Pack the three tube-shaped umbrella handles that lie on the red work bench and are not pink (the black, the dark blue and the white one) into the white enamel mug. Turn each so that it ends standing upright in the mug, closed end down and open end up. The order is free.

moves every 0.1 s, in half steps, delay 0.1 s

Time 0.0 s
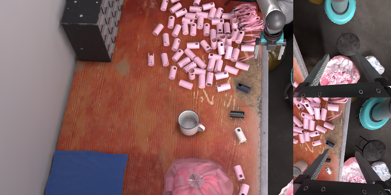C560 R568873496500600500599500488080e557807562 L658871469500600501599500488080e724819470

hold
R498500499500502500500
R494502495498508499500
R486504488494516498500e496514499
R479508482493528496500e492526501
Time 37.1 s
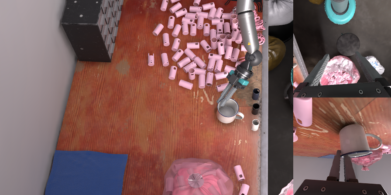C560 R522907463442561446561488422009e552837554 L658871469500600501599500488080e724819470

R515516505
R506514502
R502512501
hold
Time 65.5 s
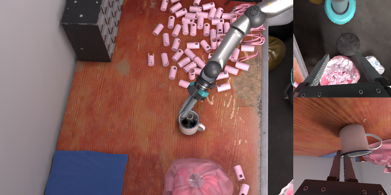C560 R479909452443561445561485422008e557852532 L658871469500600501599500488080e724819470

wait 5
R500500500500500500512
hold
hold
hold
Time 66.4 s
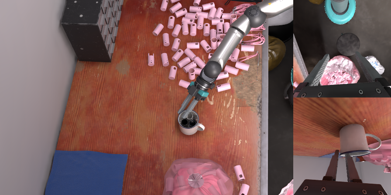C560 R479909452443561445561485422020e557852532 L658871469500600501599500488080e724819470

hold
R502496501
R503488503502500501500
R508474507
R513460509501500498540
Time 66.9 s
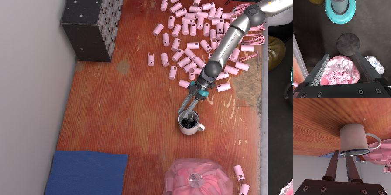C560 R479907452443561445561486422020e556851534 L658871469500600501599500488080e724819470

R524454513509500492540
R539456516519498485540
R555462519529496475540
R568470519539496465538
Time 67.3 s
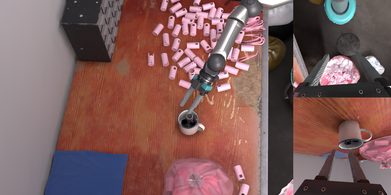C560 R485898455447568449560488421042e553844540 L658871469500600501599500488080e724819470

R575474517543496463500
R575478517541496464500
R562480517535498469500
R543486511524498478500
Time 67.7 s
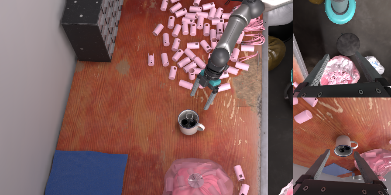C560 R500891459468591472561497421078e554840533 L658871469500600501599500488080e724819470

R526492507513498488500
hold
hold
hold
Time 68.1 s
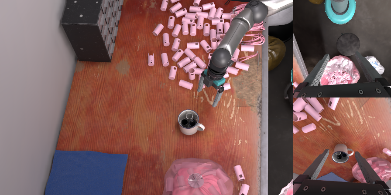C560 R506889461478596482562500421080e556839528 L658871469500600501599500488080e724819470

hold
hold
hold
hold
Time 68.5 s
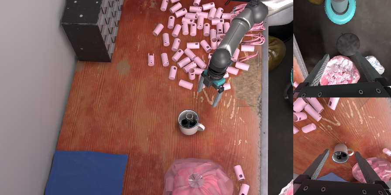C560 R506889461478596482562500421080e556839528 L658871469500600501599500488080e724819470

hold
hold
hold
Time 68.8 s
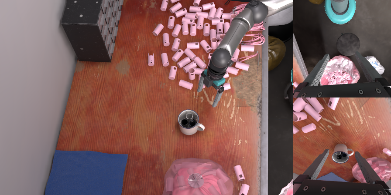C560 R506889461478596482562500421080e556839528 L658871469500600501599500488080e724819470

R500500500
done
